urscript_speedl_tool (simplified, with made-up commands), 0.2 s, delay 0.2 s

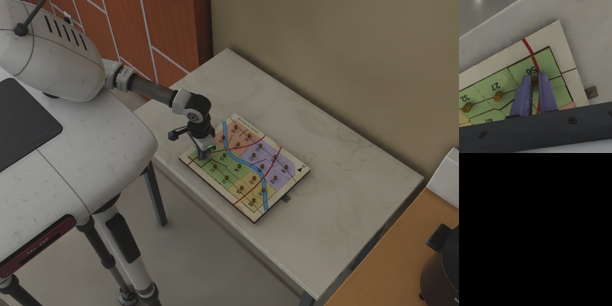R -103 1190 863, 0 100 1, -52 -1 85, 11. Base. Camera 1223, -1 81 59, 100 1 0

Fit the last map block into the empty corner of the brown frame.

speedl(in_tool([-0.003, 0.000, 0.000, 0.00, 0.00, 0.00]), a=5)
rq_move(186)
set_base([0.000, 0.000, 0.00])
